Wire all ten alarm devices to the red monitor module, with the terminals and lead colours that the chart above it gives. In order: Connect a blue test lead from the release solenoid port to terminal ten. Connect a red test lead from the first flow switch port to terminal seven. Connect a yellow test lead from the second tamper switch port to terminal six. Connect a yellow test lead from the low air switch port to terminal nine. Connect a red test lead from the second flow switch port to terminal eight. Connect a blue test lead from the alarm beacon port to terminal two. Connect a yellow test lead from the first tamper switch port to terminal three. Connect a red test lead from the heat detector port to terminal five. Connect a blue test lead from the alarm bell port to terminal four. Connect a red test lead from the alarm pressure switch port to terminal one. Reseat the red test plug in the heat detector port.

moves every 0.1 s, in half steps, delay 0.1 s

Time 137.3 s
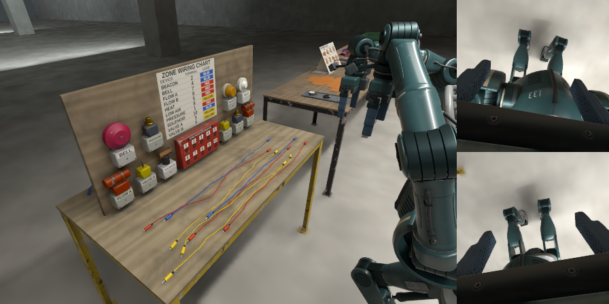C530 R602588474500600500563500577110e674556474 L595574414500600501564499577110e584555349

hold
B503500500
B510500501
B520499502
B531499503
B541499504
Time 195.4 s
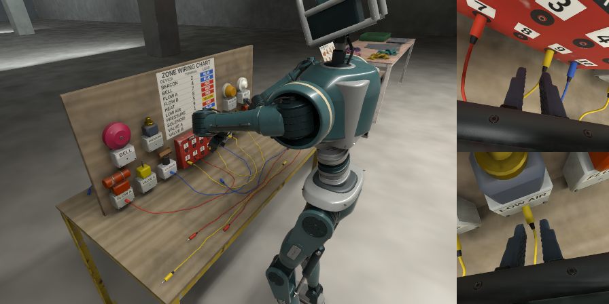C530 R517664608471586542574493566020e595574584 L475665540468584543539471587020e476586451

R552484468500536502500 L537476393491466498500
R554486467500536502500 L524484390491466498500
R554486467500536502500 L507492386490464500500
R554490467498536502500 L491502381490464500500
R554494467498536502500 L483510381489464498500
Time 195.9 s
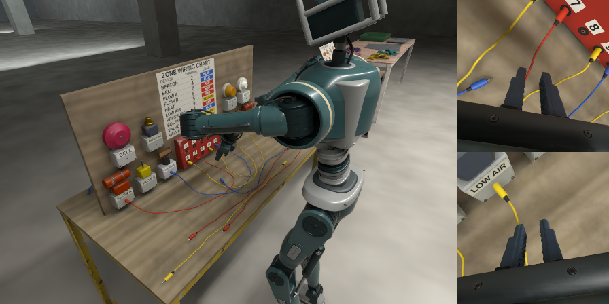C530 R531660600484586549592495539020e603573585 L480661512458587525510477597020e470583437

R554500469498536500500e513498501 L477514380489464498500
R554506469500536500500 L477512380489464498500
R554512469500536502500 L477512382491466498500
R554516469500536502500 L479512382491466498500
R554514469500536502500 L479512382492464500500
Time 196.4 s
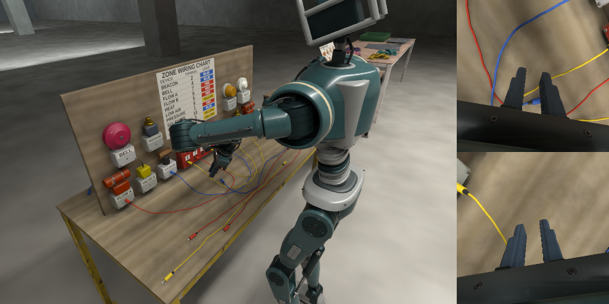C530 R545662591499586552600497508020e606575585 L474664481455589504479485597020e467584418

R554514469498536502500 L479512380490464500500
R554516469498536502500 L479510382490464500500
R554516469500536502500 L479510384491466498500e509488424
R554516467500536502500 L481510381491466498500
R554516467498536502500 L481510381492466500500
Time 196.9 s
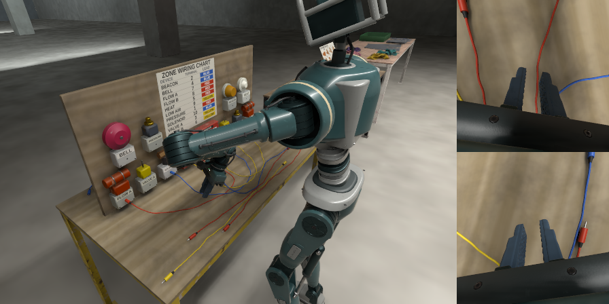C530 R559666583513586549597499475020e609579585 L468666450458589483450492586020e469582397

R553518470498536500500 L482514385490466500500
R553522471500534500500 L481516389489466498500
R547524473500532502500 L484522401491468498500
R544524476500530502500 L487528415494472499500
R532518480498524502500 L490526437496480501500
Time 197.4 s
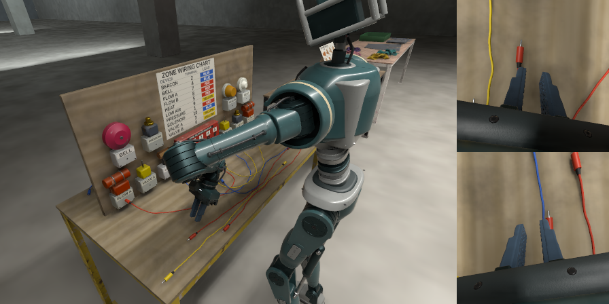C530 R572671576526587543585501447020e613583584 L464672422466587465427499569020e474580380

R522512487498516500500 L491518461496488501500
R509506494500508500500 L496508482
hold
R500500500 L500500500500500500500
hold
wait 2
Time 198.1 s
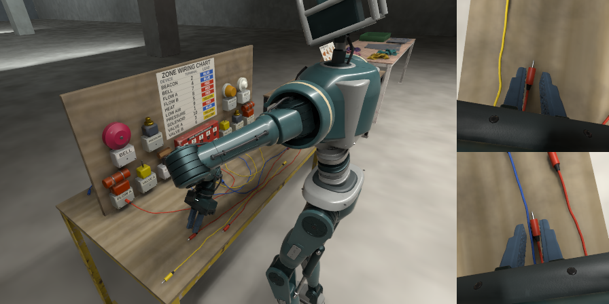C530 R575673574529587541581501441020e614584584 L463674417468587462424500564020e476581378

R500512500 L500506500
R502524500e485506499 L500512500
R503532497 L500518500
R503528497498502500500 L500522500
R507522494 L500522502
R509512494500500500500 L500520502e493502514
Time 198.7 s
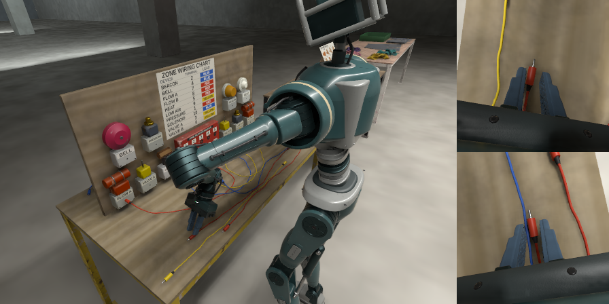C530 R576679574529587540580500440020e611586583 L463678417468587462424500565020e475583380

R511508493 L500516500e494502512
R511506493 L500514500
R507506494 L500512500
R502506498 L500508500
R500506500 L500504500
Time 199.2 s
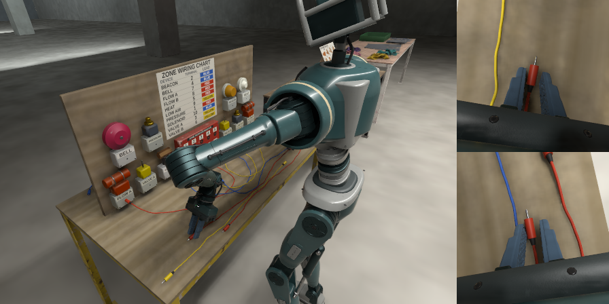C530 R578681572529587540581500441020e612587583 L463682417468587462424500565020e474584382

hold
hold
R500500500500500500480 L500502500500498500480
hold
hold
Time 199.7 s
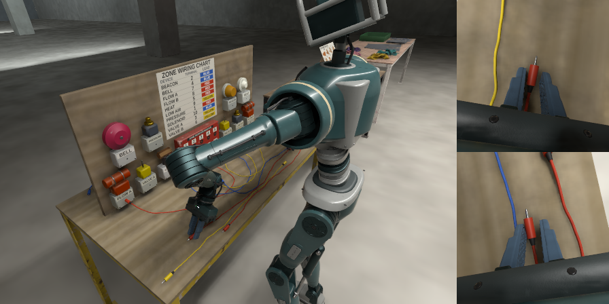C530 R578681572529587540581501441014e612588583 L463682417468587462423500564015e474584383

hold
hold
hold
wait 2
R498488500500494498500 L500490502502506500500
R496476501500486498500 L502476508502514500500
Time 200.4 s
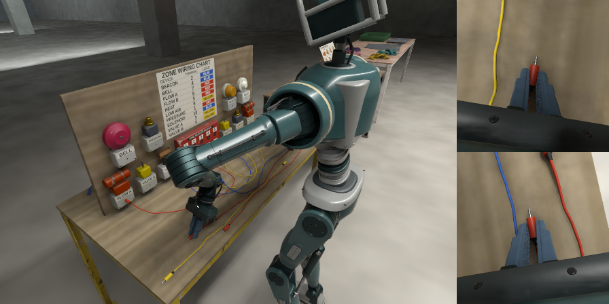C530 R578681572529587540581500442011e612587583 L463682417467587462424500565011e474584382

R487460507501474496500 L499458523504524501500
R479452517501466494500 L497450542504532501500
R466452532502462491500 L488452564506536501500
R456458549502462491500 L482458584506536501500
R448462559503462493500 L480462599506534501500
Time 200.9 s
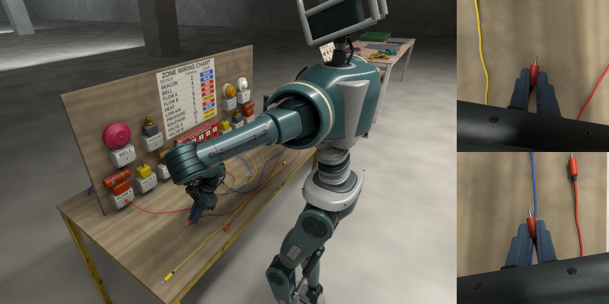C530 R571670578521585549595496468011e613581585 L461670430458588477444496583011e474579381

R441464567501464494500 L479464607504534501500
R441468567501466494500 L481468613504534501500e474490564
R441472567501466494500 L481472615506532501500e475486569
R445478564501466494500 L486478618506532501500e480494572
R449486563501468496500 L492484619506530501500e484500573
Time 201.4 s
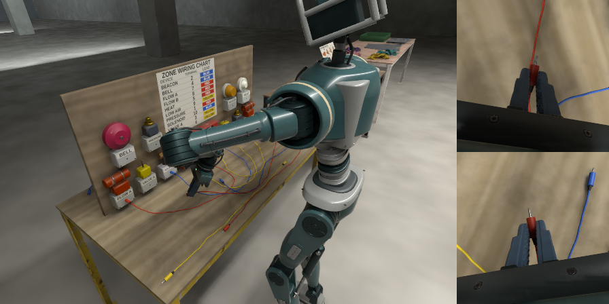C530 R556662595509584554599490498011e612575585 L456662460454588494471491595011e467577398

R451490563503468495500 L499490619506530501500e488500581
R455492562503468493500 L501492619504530501500e492502582
R459496561501468494500 L505496620504530501500e497508579
R462498558501468496500 L511498619506530501500e502506580
R467500555501466496500 L517498619506532501500
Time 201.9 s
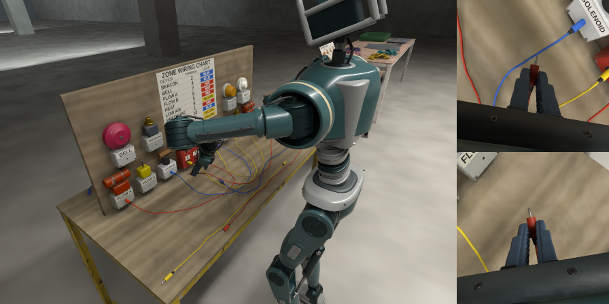C530 R545660611498583556595485526011e609573586 L457661491454588511498487599011e466578420

R471500552501466494500 L521500618506532501500
R475502551503466493500 L525502619506534501500
R478504548503464493500 L530506614506534501500
R481510543501462494500 L531512608506534501500
R483514541501462494500 L531518602506536501500
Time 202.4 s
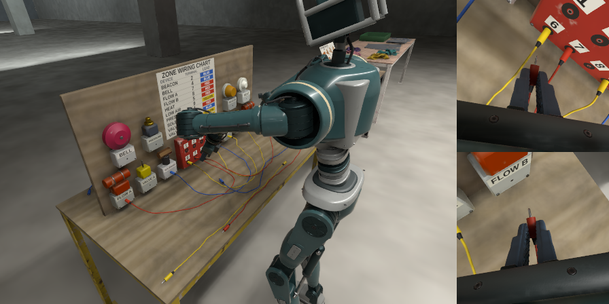C530 R538661624485583554581479555011e608572586 L464662521459587528527482595011e470581440

R485524534503464493500 L526526588506536501500
R488530529503464493500e494520499 L521534575506536501500
R487534524501466494500 L511538557506532501500
R486530522501470494500 L502534543506528501500
R487518515501482496500 L494522526504516501500
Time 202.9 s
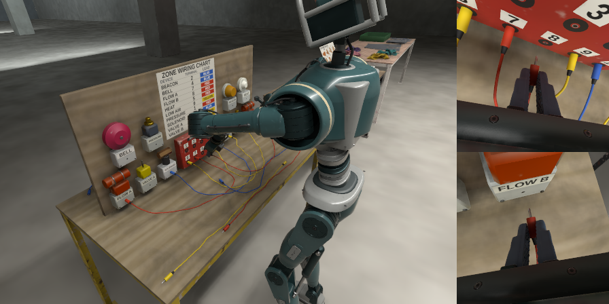C530 R534668632473583549559474576011e605576585 L469670539469585543554478581011e476588450

R490510509500492498500 L491512512502508500500
R495504503500498500500
hold
Re504506499 L500500500
hold
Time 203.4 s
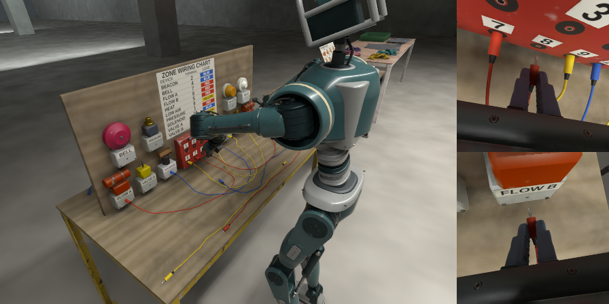C530 R533670633472583548556474578011e603577585 L467671541471584545557477579011e476589450

hold
hold
hold
R493498504 L495500503
R486496509500500498500 L489500507500500498500
R482498512 L486500509
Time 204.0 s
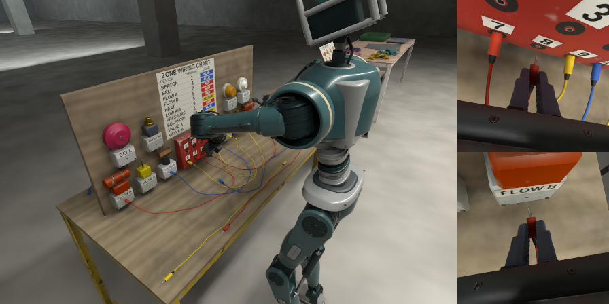C530 R532670633472583548556474578011e602578585 L467671541471584545556477579011e477588451

R484498512 L484500510
R488500509 L486500509
R490500509 L488500509
hold
R495498503
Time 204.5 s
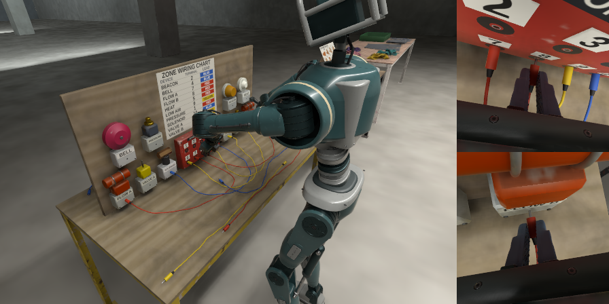C530 R529670636473584548556473578011e598578584 L464672543472585545556477579011e478589453

hold
hold
R487498507 L489500507
R480498513501500504500 L480500513500500502500
R477500516503498505500 L477500516501498504500
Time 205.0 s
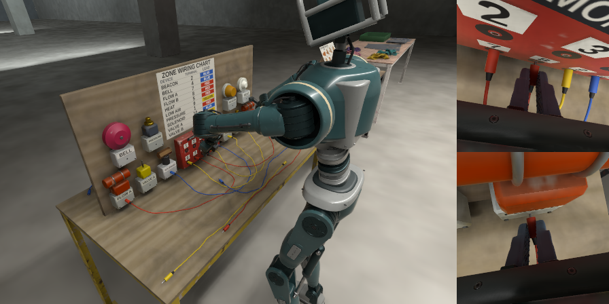C530 R528670637474584547556474578011e597579584 L463672544472585544556477579011e479589454

R473500518 L473498518503498505500
L477498516
R478498513
R480498513
hold
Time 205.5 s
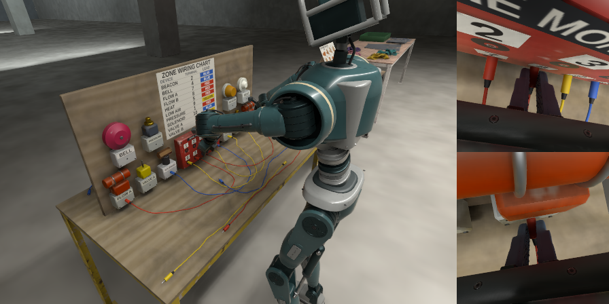C530 R527670637474584548556473578011e595580583 L461672545471585544556478580011e480590455

R482498512 L484498510
R491498504501498504500 L493498504502500502500
R500498498500500502500 L502498498500500500500
R502498498 L503498497
L502498498500500500500
L502498498
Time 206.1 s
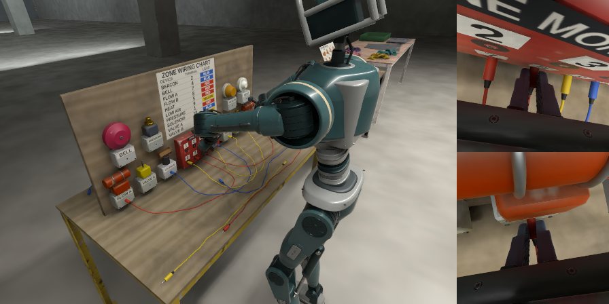C530 R527670637473584548556474578011e596579584 L461672545471585544556478579011e479589454

hold
R500498498500500500513 L502498498500500500513
hold
hold
hold
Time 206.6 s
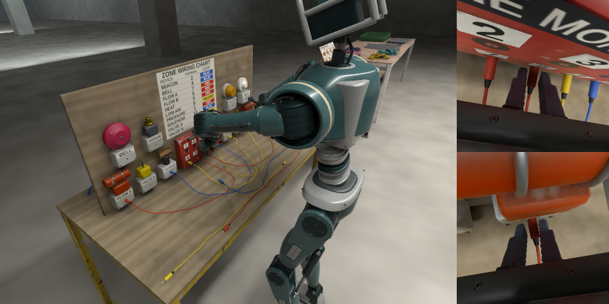C530 R527669637473584548556474578024e596579584 L462672545471585545557477579024e479589454

hold
hold
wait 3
R502500500
hold
hold
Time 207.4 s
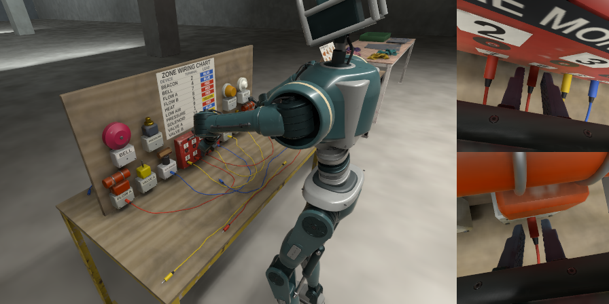C530 R527670637473584548556474578024e597579584 L462672545471585545557477579024e479589454

hold
R502494498500504502500 L502498498
R505488493500508502496 L502494498
R513480487498516502500 L503490495498502500500
R526476480497524505500 L504486491498504502496
R541474474497532507500 L512482481498506502500
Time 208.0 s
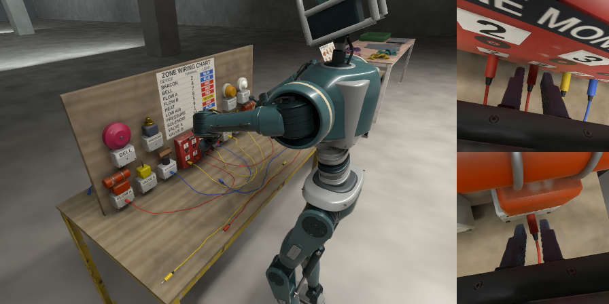C530 R529667635476584549563475573020e601576585 L462670544472585544557478579024e478587453

R555478471499538506500 L518478473497508503500
R563482471500540508500 L527478465497510505500
R565484471498538509500 L533480457495512505500
R567486470498538509500 L540482452495512505500
R565486469497540507500 L542482449495514505500
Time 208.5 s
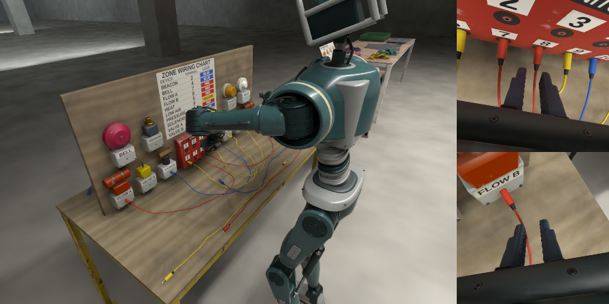C530 R544661628487583554585481549020e615574585 L468665536472585544565483574020e472582445

R565494471497540507500 L542484449495514505500
R566502473499540506500 L541486447495512505500
R566512475500538508500 L539494446495512505500e487480470
R566516477498538509500e530500495 L531502446495514505500e489484470
R566518477497540507500 L524514445493514506500
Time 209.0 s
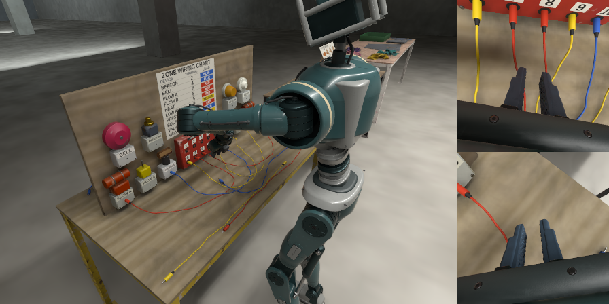C530 R561661620501583555598488516020e625574584 L479661522473585544574489566020e468577436

R566518477497540507500 L518522445495512505500
R568520476498540509500 L514530444495512503500
R568520476498538509500 L512532446495512503500
R564520477499538506500 L511532448495512505500
R563524477499538506500 L510530453495512505500
